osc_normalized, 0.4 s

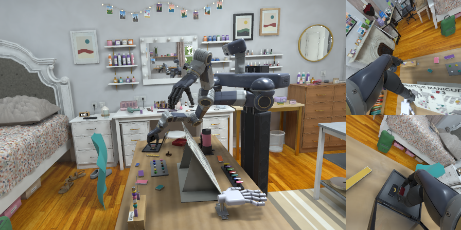R 471 -405 33, 0 0 -100, 78 -63 0, 14, tips 15 27 124, 15 67 125, 7 45 63, -10 42 56, -22 41 51. L 569 167 417, 0 0 -100, -100 0 0, 96, tips 15 12 123, 21 -106 124, 4 -106 125, -13 -107 122, -28 -104 102. Base. Camera 1115 1052 595, -48 -85 -21, -87 50 -5

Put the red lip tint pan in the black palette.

[0.011, -0.002, -0.042, -0.019, 0.011, -0.038, 1.00, 0.000, 0.000, 0.000, 0.000, 0.000, 0.000, 0.000, 0.000, 0.000, 0.000, 0.000, 0.000, 0.000, 0.000, 0.000, 0.000, 0.000, 0.000, 0.000, 0.000, 0.000, -1.00, 0.000, 0.000, 0.000, 0.000, 0.000, 0.000, 0.000, 0.000, 0.000, 0.000, 0.000, 0.000, 0.000, 0.000, 0.000, 0.000, 0.000, 0.000]
